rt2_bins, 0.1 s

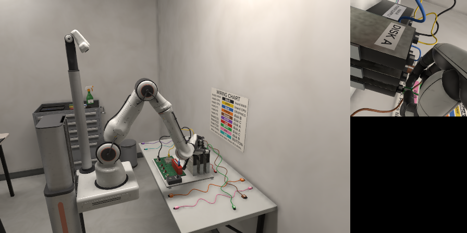R 691 116 181, 94 5 -33, -2 99 10, 0, tips 22 52 154, 27 80 158, 9 64 89, -15 61 79, -31 60 72. Base. Camera 27 -1048 814, 33 90 -29, 94 -35 -1

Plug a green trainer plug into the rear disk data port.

0 128 128 127 129 128 128 255 128 128 128 128 128 128 128 128 128 128 128 128 128 128 128 128 128 128
